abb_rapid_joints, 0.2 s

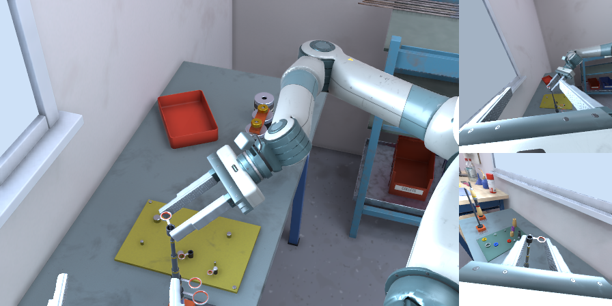R joints 87 19 -81 129 -142 63 65, 532 172 284, 50 75 -44, 83 -56 0, 49. L joints 21 61 49 118 -58 87 -18, 412 428 480, 60 -78 -17, -80 -58 -17, 128. Torso joints 612. Base. Camera 69 715 1097, 39 -63 -67, -85 -53 0
T_ROB_R: MoveAbsJ [87.1,18.6,-81.0,129.2,-142.3,62.8,64.6], vmax, fine, tool0;
T_ROB_R: g_MoveTo 48.7;
T_ROB_L: MoveAbsJ [21.0,61.2,48.9,118.1,-57.6,86.6,-18.3], vmax, fine, tool0;
T_ROB_L: g_MoveTo 128.0;
Set_torso [612.2];
Set_base [0.0,0.0,0.0];

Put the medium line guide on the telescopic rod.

T_ROB_R: MoveAbsJ [82.1,18.9,-84.0,129.3,-149.0,61.9,64.8], vmax, fine, tool0;
T_ROB_R: g_MoveTo 38.8;
T_ROB_L: MoveAbsJ [21.0,61.3,48.8,118.0,-57.6,86.5,-18.3], vmax, fine, tool0;
